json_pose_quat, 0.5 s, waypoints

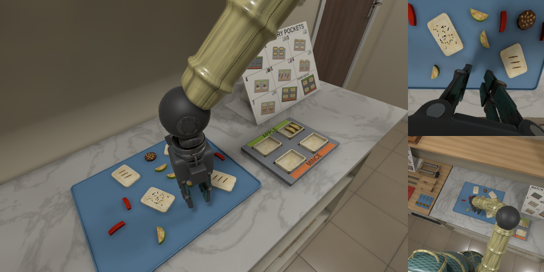R 601 39 71, 0 0 -100, -24 -97 0, 29. Base. Camera 333 174 499, 64 -41 -65, -57 -82 -6
{"arm": {"position": [0.601, 0.039, 0.071], "rotation": [0.000, 0.993, -0.120, 0.001], "gripper": 0.029}, "base": [0.000, 0.000, 0.000]}

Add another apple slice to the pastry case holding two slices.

{"arm": {"position": [0.590, 0.145, 0.058], "rotation": [-0.005, 0.988, -0.152, 0.002]}}
